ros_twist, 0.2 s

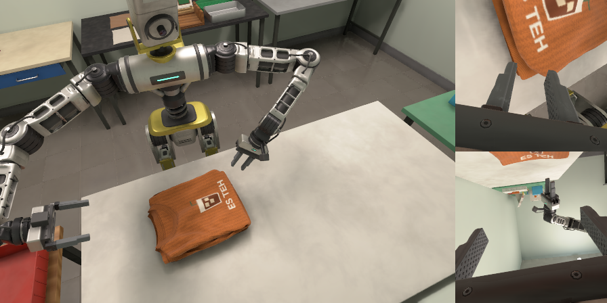R 473 -320 274, -10 93 -35, -98 -14 -10, 110. L 339 180 155, 4 -54 -84, -32 -80 51, 34. Base. Camera 862 19 912, -61 14 -78, 27 96 -4

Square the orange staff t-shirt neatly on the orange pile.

right_twist: {linear: {x: 0.000, y: 0.000, z: 0.000}, angular: {x: 0.00, y: 0.00, z: 0.00}}
right_gripper: {position: 0.110}
left_twist: {linear: {x: -0.004, y: -0.004, z: -0.065}, angular: {x: -0.26, y: 0.23, z: 0.41}}
left_gripper: {position: 0.034}
cmd_vel: {linear: {x: 0.000, y: 0.000}, angular: {z: 0.00}}
